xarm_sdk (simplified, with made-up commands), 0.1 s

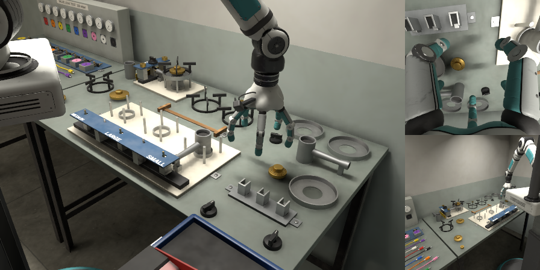R 626 -117 109, 0 0 -100, 57 82 0, 136, tips 0 -76 147, 72 -23 147, 44 62 147, -44 62 147, -72 -23 147. Base. Camera 154 -791 589, 35 78 -51, 91 -41 0
arm.set_servo_cartesian([626.4, -117.4, 108.7, 180.0, -0.3, 145.3])
arm.set_gripper_position(732)
arm.move_thumb(0.0, -76.1, 147.0)
arm.move_index(72.1, -23.5, 146.9)
arm.move_middle(44.4, 61.8, 147.2)
arm.move_ring(-44.3, 61.8, 147.4)
arm.move_little(-72.1, -23.4, 146.7)
base.move(0.0, 0.0, 0.0)

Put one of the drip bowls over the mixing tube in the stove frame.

arm.set_servo_cartesian([626.0, -117.5, 108.9, 179.9, -0.3, 145.3])
arm.set_gripper_position(735)
arm.move_thumb(0.0, -76.3, 146.9)
arm.move_index(72.5, -23.6, 146.8)
arm.move_middle(44.6, 62.2, 147.1)
arm.move_ring(-44.5, 62.2, 147.3)
arm.move_little(-72.5, -23.5, 146.7)
base.move(38.4, 6.1, 0.1)
